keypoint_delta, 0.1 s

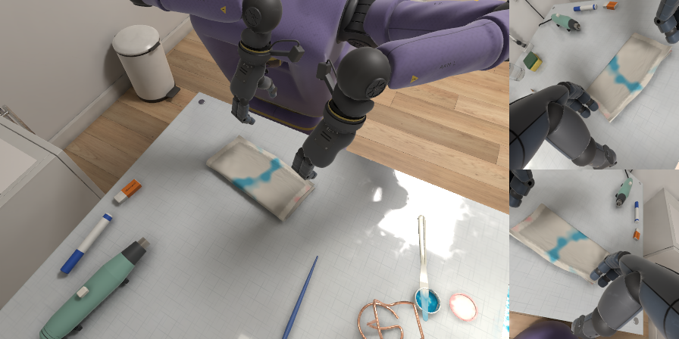R -11 507 492, 28 93 24, -72 37 -59, 61, tips 17 2 105, 26 78 106, 7 78 106. L 108 502 344, 29 92 24, 72 -38 58, 60, tips 17 -2 106, 26 -78 106, 7 -78 106. Camera 1366, -4 84 54, 100 5 0

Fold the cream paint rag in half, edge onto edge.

R498478498507494505502502501t500499500i500500500m500500500 L497479497507494506502501502t500500500i500500500m500500500
